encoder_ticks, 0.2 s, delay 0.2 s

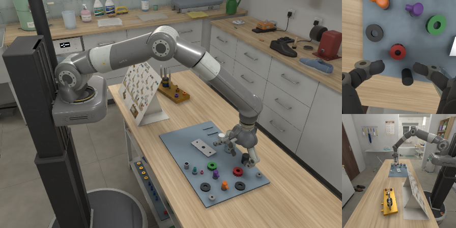R joints 19 63 -1 66 -15 60 -150, 708 -237 91, -1 0 -100, -39 92 1, 52, tips 0 -39 161, 30 124 157, 0 36 163, -30 122 159. Torso joints 880. Base. Camera 268 -1061 936, 14 81 -57, 99 -17 0
2267,2765,2032,2801,1883,2731,338,52,0,-39,161,30,124,157,0,36,163,-30,122,159,880,0,0,2048

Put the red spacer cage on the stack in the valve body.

2271,2805,2038,2791,1891,2684,355,53,0,-39,161,30,125,157,0,37,163,-30,125,157,880,0,0,2048
